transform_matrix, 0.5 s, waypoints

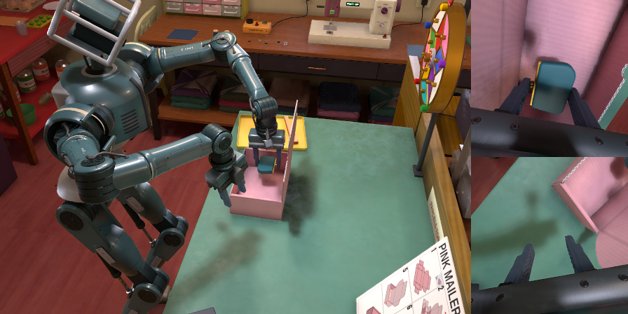R 476 -214 1022, 18 14 -97, 50 84 21, 50. L 533 59 936, 7 1 -100, -100 1 -7, 60. Base. Camera 658 -1123 1848, -15 78 -60, 98 19 -1
right matrix: -0.846 0.500 0.183 0.476 0.526 0.839 0.140 -0.214 -0.084 0.215 -0.973 1.022; gripper: 0.050
left matrix: -0.012 -0.998 0.068 0.533 -1.000 0.013 0.015 0.059 -0.016 -0.068 -0.998 0.936; gripper: 0.060
base: 0.000 0.000 0.000

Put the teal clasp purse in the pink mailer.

right matrix: -0.846 0.500 0.183 0.475 0.526 0.839 0.140 -0.214 -0.083 0.215 -0.973 1.022
left matrix: -0.015 -0.997 0.072 0.534 -1.000 0.015 0.011 0.057 -0.012 -0.071 -0.997 0.882; gripper: 0.059
